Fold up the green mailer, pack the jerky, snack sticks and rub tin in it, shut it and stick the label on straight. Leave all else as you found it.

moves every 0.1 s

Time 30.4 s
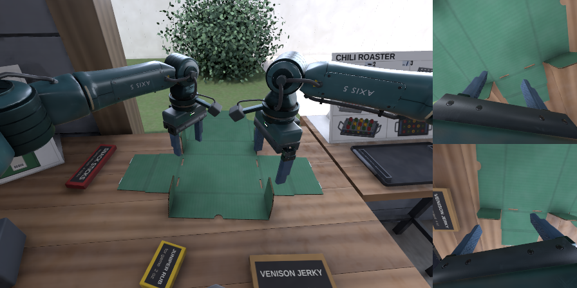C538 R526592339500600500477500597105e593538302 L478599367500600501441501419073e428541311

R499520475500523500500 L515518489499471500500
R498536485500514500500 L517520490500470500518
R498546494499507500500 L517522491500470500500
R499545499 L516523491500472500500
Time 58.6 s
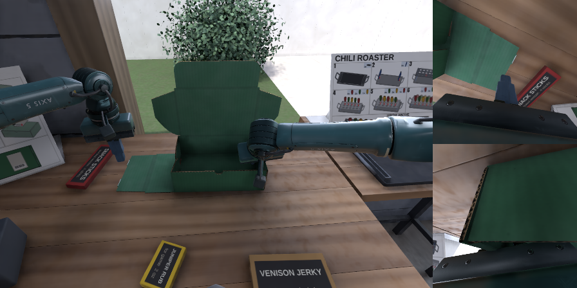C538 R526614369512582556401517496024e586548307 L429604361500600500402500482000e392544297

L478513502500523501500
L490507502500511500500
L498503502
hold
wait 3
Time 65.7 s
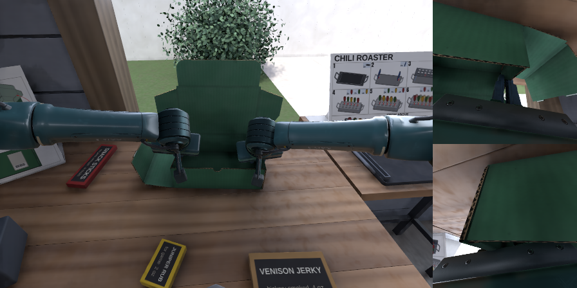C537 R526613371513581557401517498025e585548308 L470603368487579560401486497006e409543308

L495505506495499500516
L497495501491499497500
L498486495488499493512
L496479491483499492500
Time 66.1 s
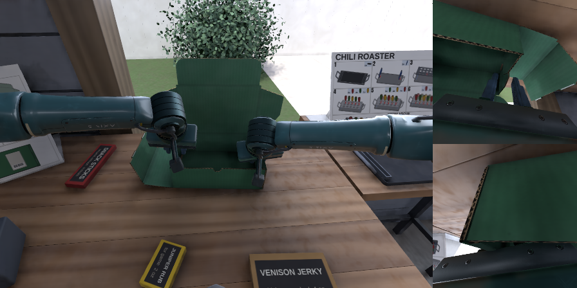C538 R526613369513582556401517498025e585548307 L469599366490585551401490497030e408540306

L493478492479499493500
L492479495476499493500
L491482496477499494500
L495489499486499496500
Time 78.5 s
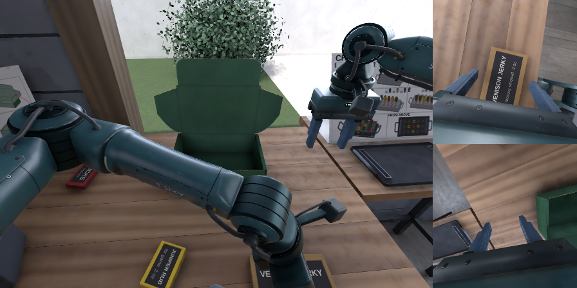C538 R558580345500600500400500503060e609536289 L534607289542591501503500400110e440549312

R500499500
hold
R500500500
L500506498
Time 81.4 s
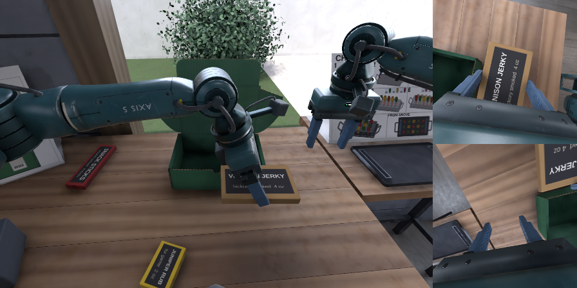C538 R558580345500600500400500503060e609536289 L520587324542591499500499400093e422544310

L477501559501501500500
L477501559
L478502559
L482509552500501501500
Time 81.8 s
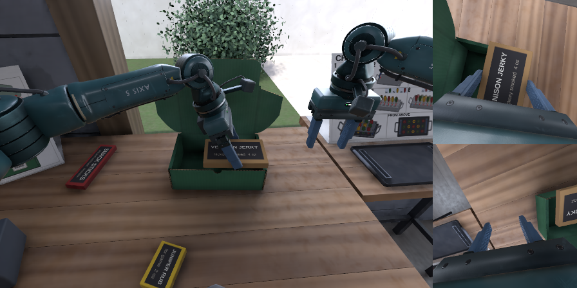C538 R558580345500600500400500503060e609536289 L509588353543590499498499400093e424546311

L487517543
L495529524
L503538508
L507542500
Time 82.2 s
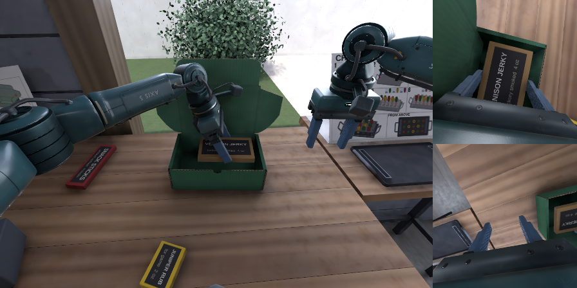C538 R558580345500600500400500503060e609536289 L506599364542591498498499400093e430552312

L507540499501500500500
L504533500
L501523500500500500515
L500512499500500500500
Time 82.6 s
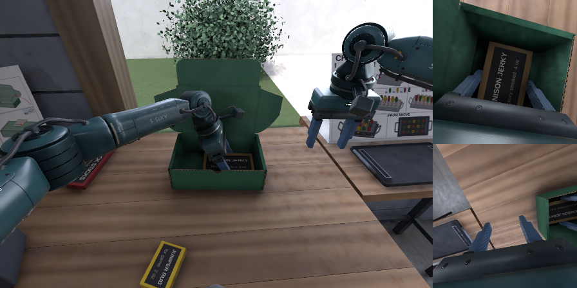C538 R558580345500600500400500503060e609536289 L508613364542591499498500400093e433559311

hold
hold
hold
hold
L500479500
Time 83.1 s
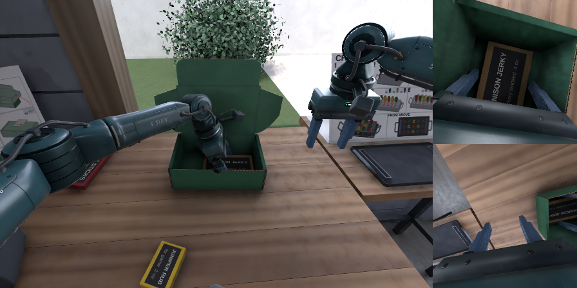C538 R558580345500600500400500503060e609536289 L508615364542591499498500400108e432559311

L500458500
L500448500
L498453495500500501500
L488468477501503504500
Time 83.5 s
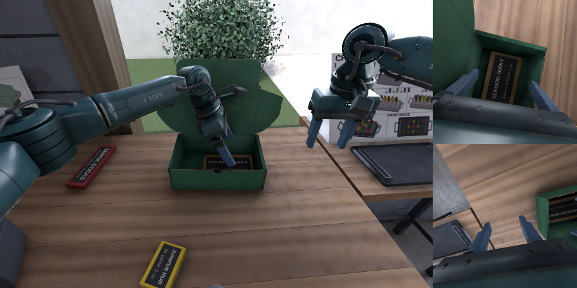C538 R558580345500600500400500503060e609536289 L508596363542591499498500400108e431550312

L477485456501505507500
L470497445501506510500e458487490
L469501442501506511500e461486488
L470502442501507511500
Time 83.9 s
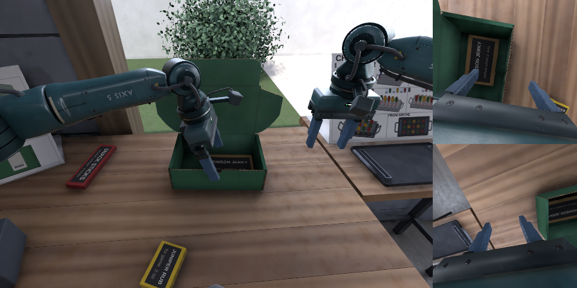C538 R558580345500600500400500503060e609536289 L497592343530596499490502401108e414544308

L470502441500507510500
L470503441500507510500
L469503441501506511500
L469502442501506511500
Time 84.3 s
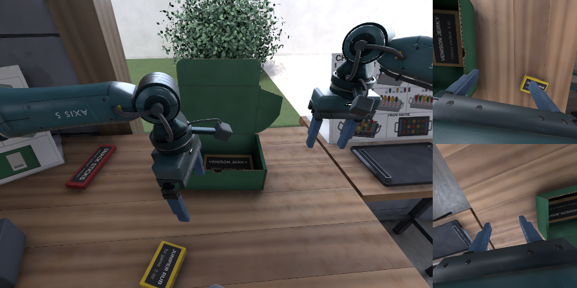C538 R558580345500600500400500503060e609536289 L484593318515599499480502402108e402540302

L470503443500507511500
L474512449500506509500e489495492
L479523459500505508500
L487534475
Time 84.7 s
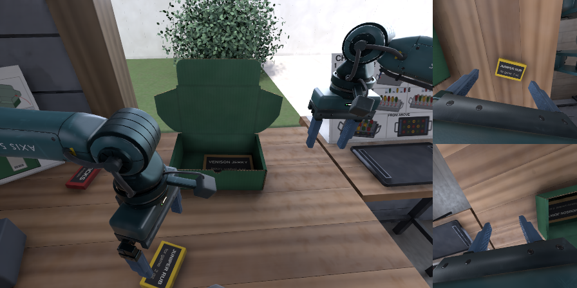C538 R558580345500600500400500503060e609536289 L473598298502600500472501404108e397539299

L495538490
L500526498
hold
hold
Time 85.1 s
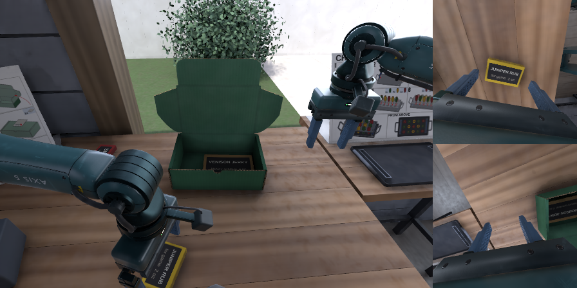C538 R558580345500600500400500503060e609536289 L472608295500600500471500404108e397545299

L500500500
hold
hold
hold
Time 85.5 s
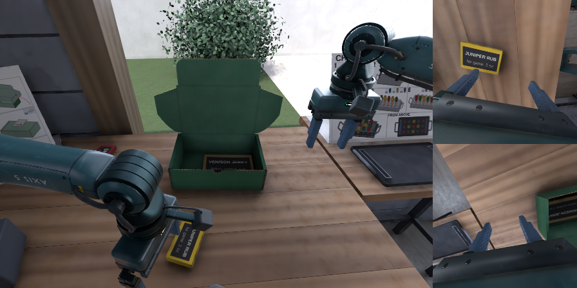C538 R558580345500600500400500503060e609536289 L472608295500600500471500404108e397545299

L502503503
L505507506
L505510506
L504512505
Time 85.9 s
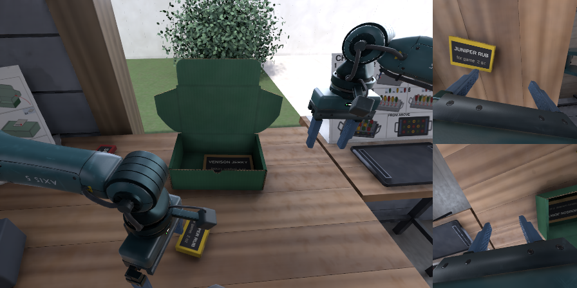C538 R558580345500600500400500503060e609536289 L473611297500600499471500404108e398546300

L502514503
L501514501
L499512499500500501463
L499511498498500501500
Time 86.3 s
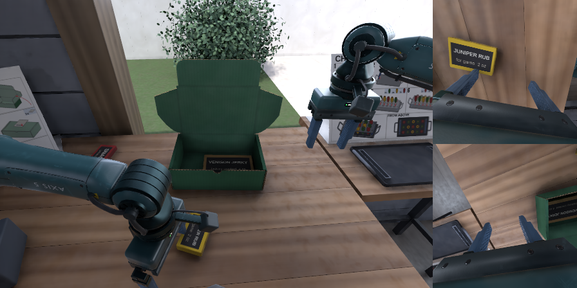C538 R558580345500600500400500503060e609536290 L474614299501600504471504404107e399548301

hold
hold
hold
hold
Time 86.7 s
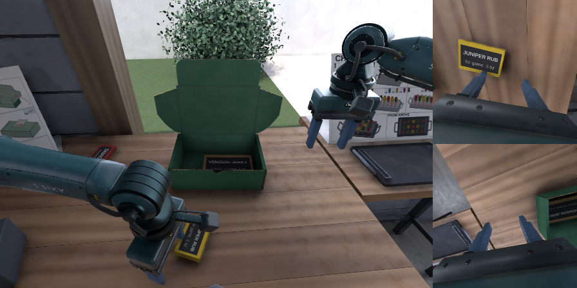C538 R558580345500600500400500503060e609536289 L475614299502600505472505404072e399548301

hold
hold
L496510494494500503512
hold
hold
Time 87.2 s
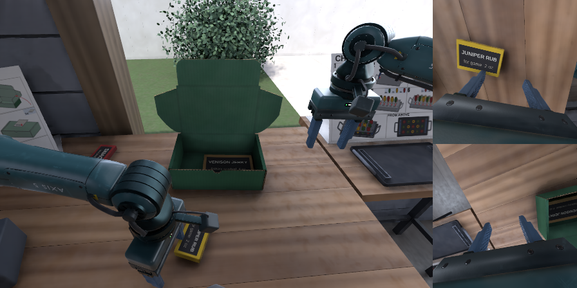C538 R558580345500600500400500503060e609536290 L474613298501600504471504404083e399548301

hold
L498511499496500502513
hold
L497510497495500502500
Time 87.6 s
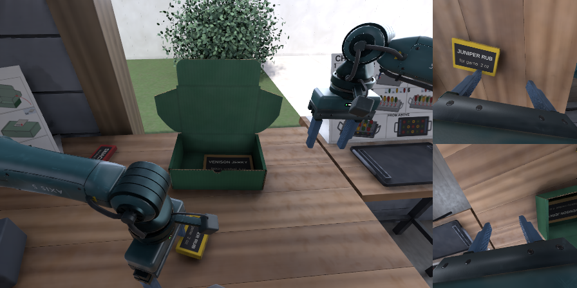C538 R558580345500600500400500503060e609536290 L474614298502600505471505404096e399548301

hold
L498510499495500502513
hold
hold
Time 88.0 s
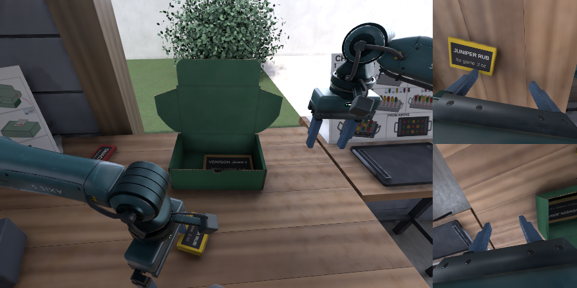C538 R558580345500600500400500503060e609536290 L474614298502600504471505404109e399548301

hold
L502504503494500503500
L510495511493500503500
L519492521493500503500
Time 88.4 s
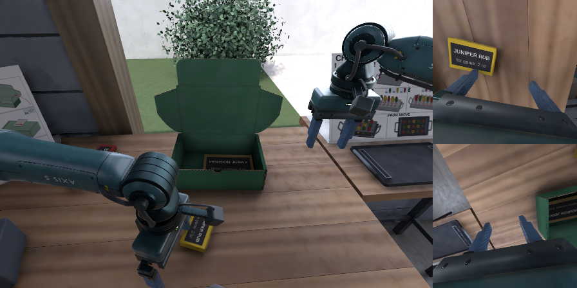C538 R558580345500600500400500503060e609536289 L476613300500600501471501404109e401548302

L527494528494500503500
L523499524496500502500
L512501512
hold
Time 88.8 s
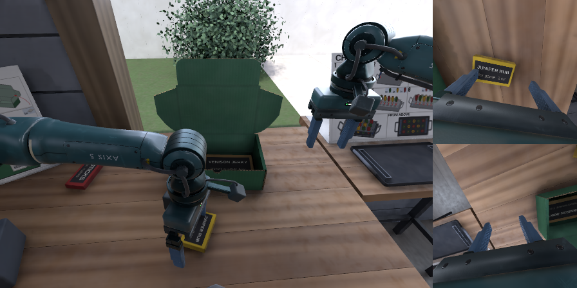C538 R558580345500600500400500503060e609536289 L484612309497600495471494404109e411548307

L500500500
hold
hold
hold
L504496506501501499500e503495502
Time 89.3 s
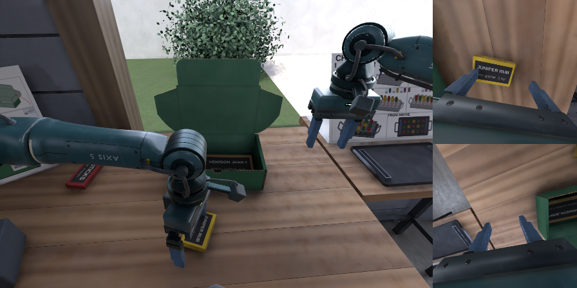C538 R558580345500600500400500503060e609536289 L485612309498600495471495404109e411548307

L511490518504501498500e508492503
L512490520505501498500e508492503
L507495512
hold
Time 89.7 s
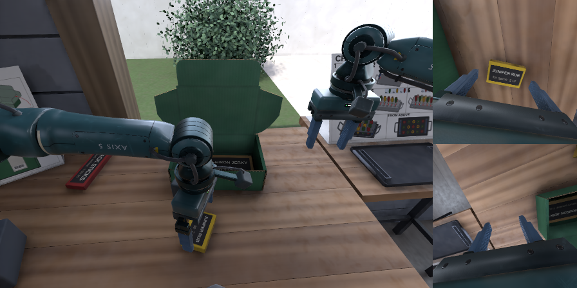C538 R558581345500600500400500503060e609536289 L488609315500600500470500405109e414545308

hold
hold
L499507500500499500500
L498514501
L498519501
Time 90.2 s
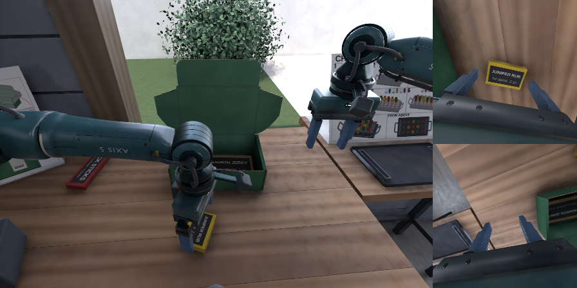C538 R558581345500600500400500503060e609536289 L488611315500600500471500404109e414547308

L500519501
L500512500
L500504500
hold
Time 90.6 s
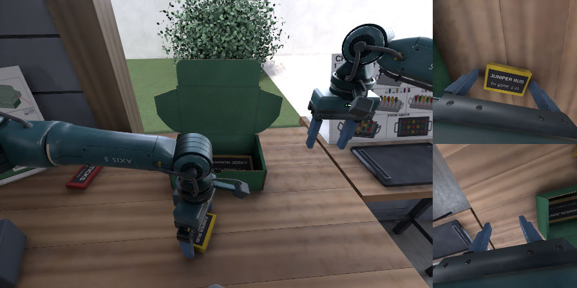C538 R558581345500600500400500503060e609536289 L488616316500600500471500404109e414549308

L500500499500500500462
hold
L500500500
hold
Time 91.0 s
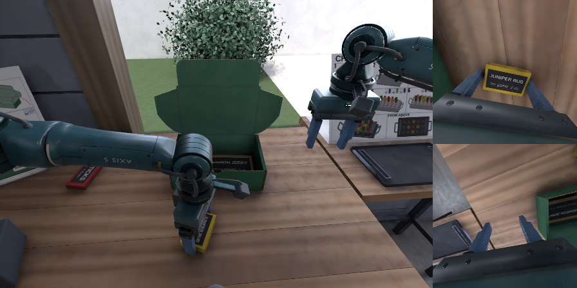C538 R558581345500600500400500503060e609536289 L488616315500600500471500404088e414549308

hold
hold
hold
hold
L500480500
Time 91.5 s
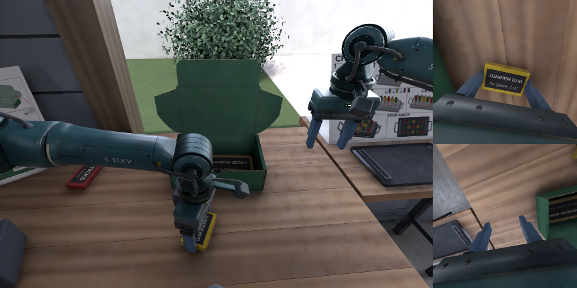C538 R558581345500600500400500503060e609536289 L488616315500600500471500404084e414549308

L500460500
L500450501
L500452502500499500500
L499457514500497500500
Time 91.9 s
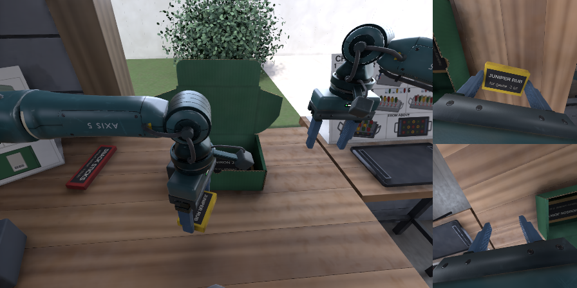C538 R558581345500600500400500503060e609536289 L488596316500600500472500404084e413540307

L497465530500495500500
L494480548500493500500
L493494561500491500500
L492502567500489500500
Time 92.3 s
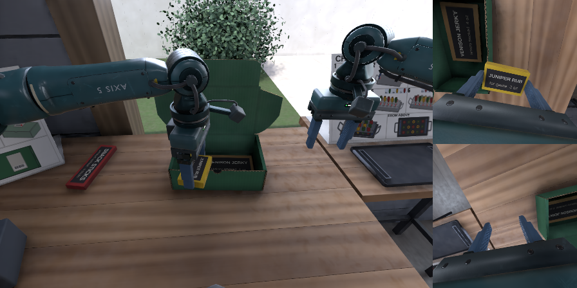C538 R558581345500600500400500503060e609536289 L486588338500600499483499401084e415537308

L492503567501489500500
L491507564501490500500
L491513557501491500500
L492527536
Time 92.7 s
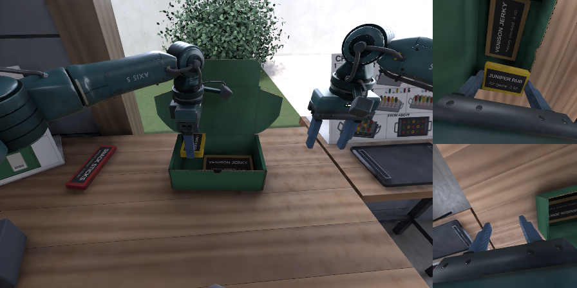C538 R558581345500600500400500503060e609536289 L482592362501600499497499400084e426539311

L493540514501498501500
L493547503
L494544500501500500500
L496536500
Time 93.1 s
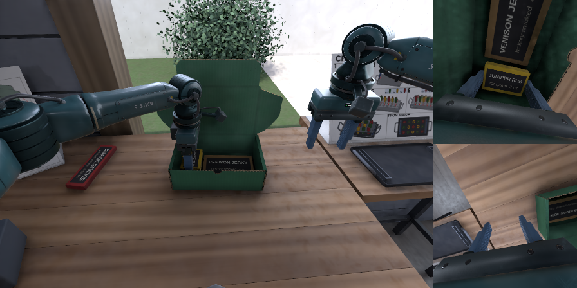C538 R558581345500600500400500503060e609536289 L479611364500600500497500400084e426548311

L498526500500500500517
L499513500
L500504500
hold
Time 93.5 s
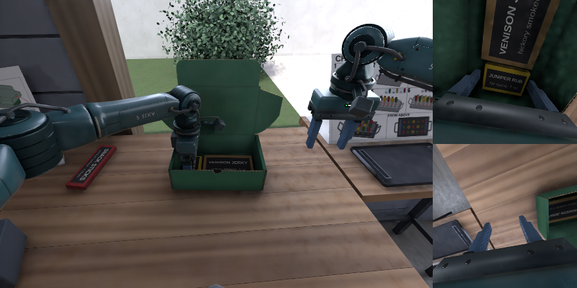C538 R558581345500600500400500503060e609536289 L479615364500600500497500400101e426552311

hold
hold
L500480499
L500459500
L500447500
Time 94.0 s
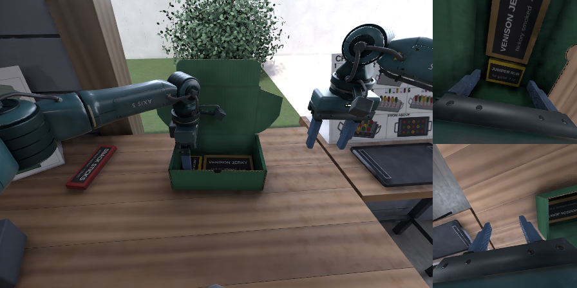C538 R558581345500600500400500503060e609536289 L479607364500600500497500400101e426548311

L497452498500498500500e496472498
L480465493501488499500e476479493
L461479487502478498493e456488487
L449490483502472497500
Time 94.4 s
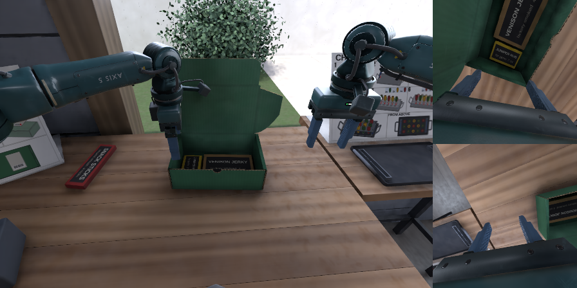C538 R558580345500600500400500503060e609536289 L468590360502600503519502402094e416538308

L447496482502470497500
L447498483502469497500
L447499485502469497494
L446500493502469497500
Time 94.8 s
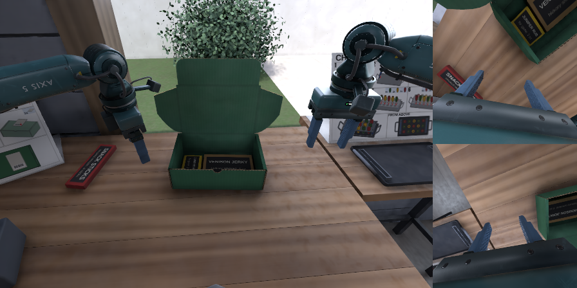C538 R558580345500600500400500503060e609536289 L446590354504600508560504420088e394538296

L446502502502469497500
L445504512502469497500
L445505518502470497491
L445505522502470498500
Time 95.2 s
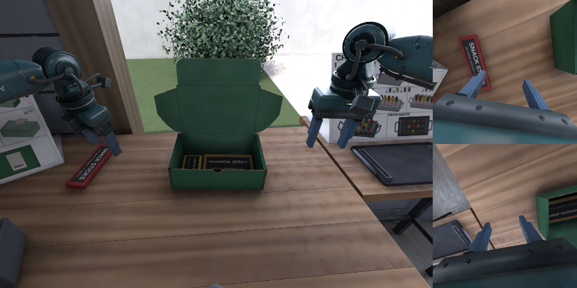C538 R558580345500600500400500503060e609536289 L422591359505599513589502454079e383540287

L447507523503470498500e494502494
L452515521503473498500e496503496
L460524517502478498500
L477535510501487499500
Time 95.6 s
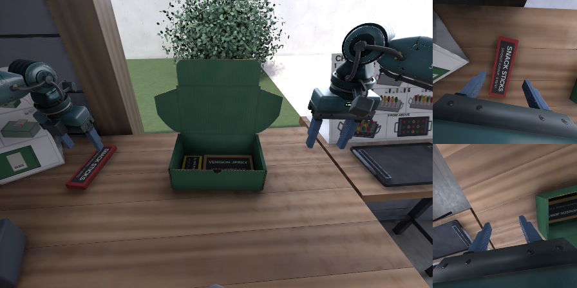C538 R558580345500600500400500503060e609536289 L404599367503599517599499490079e381543286

L492539504
L500526500
L501509500
hold
L500500500
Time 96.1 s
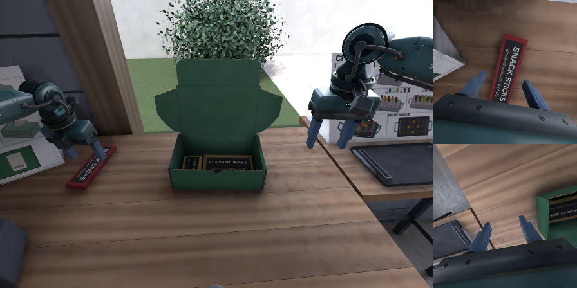C538 R558580345500600500400500503060e609536289 L403608368502599517600500491079e382547286

L501501500
L503507501500501500500
L506513503500503500500
L504518503
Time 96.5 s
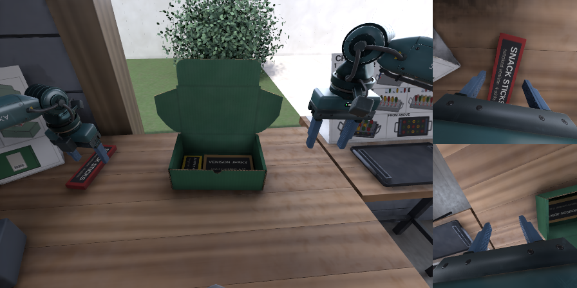C538 R558580345500600500400500503060e609536289 L405612369503599517599500488079e382548287

L501519501
L500512499
hold
L500500500
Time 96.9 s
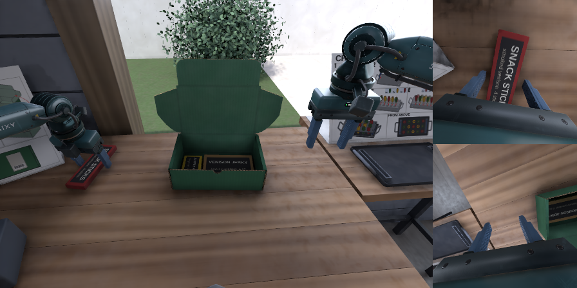C538 R558580345500600500400500503060e609536289 L405616368502599517599500488079e383550287

L500500500500500500462
hold
hold
hold
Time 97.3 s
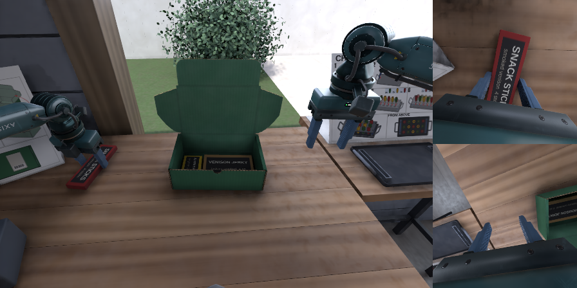C538 R558580345500600500400500503060e609536289 L405616368502599517599500488055e383550287

hold
hold
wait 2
L500481501
L500461501
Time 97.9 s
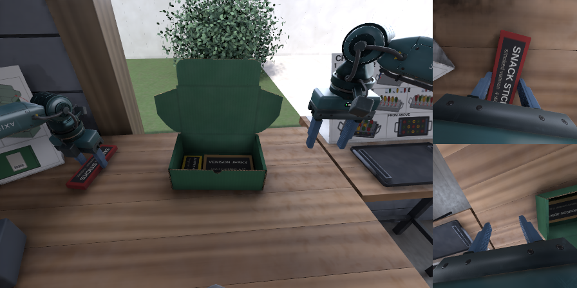C538 R558580345500600500400500503060e609536289 L404616368502599517599500488054e383549287

L501450500
L502452499500501500500
L511455497500505500500
L524462493500512500500
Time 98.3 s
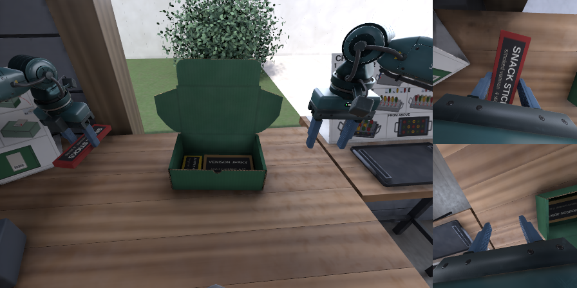C538 R558580345500600500400500503060e609536289 L406593368503598517599499485054e382542286

L542477488500521500500e504487503
L556491485500527500500e507494507
L563499486500530500500e511498511
L565500488500531500500
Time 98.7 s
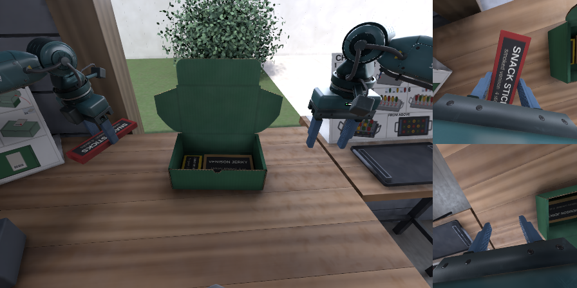C538 R558580345500600500400500503060e609536289 L428587362508598515587500451054e385539289

L565500492500531500500
L566500496500531500500
L566501500499530499500
L565502503499529499500
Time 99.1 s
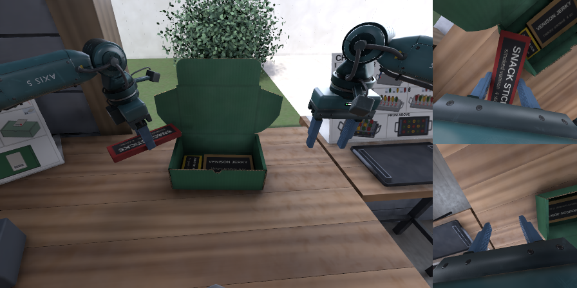C538 R558580345500600500400500503060e609536289 L452587360513599511561500421054e397539299

L565501505500529500500
L566501505501529500500
L566501505501528500500
L562504506501527499500
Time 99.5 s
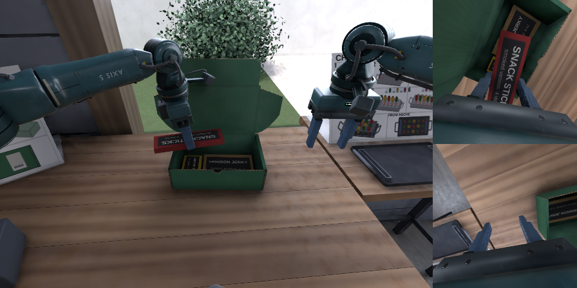C538 R558580345500600500400500503060e609536289 L484588362517599503517500401054e420540309

L547517504500519499500
L530531502500511500500
L515540501
L509540501
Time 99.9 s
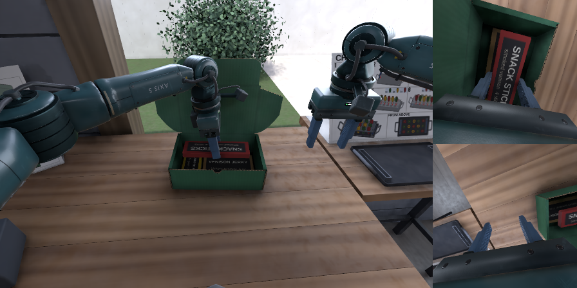C538 R558580345500600500400500503060e609536289 L499599363517599499497499400054e434546312

L504533500
L501524500501500500517
L500513500
hold
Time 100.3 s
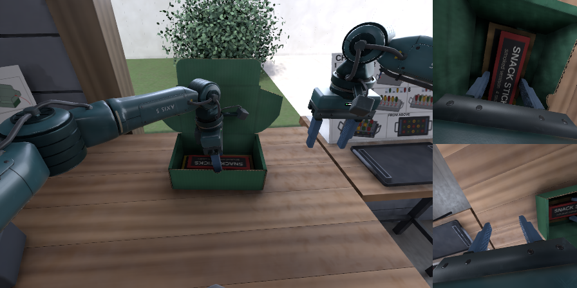C538 R558580345500600500400500503060e609536289 L500610363517598500497500400068e435551312

hold
hold
hold
R492494506500513501496 L499481500
R484488512501526501492 L499461500
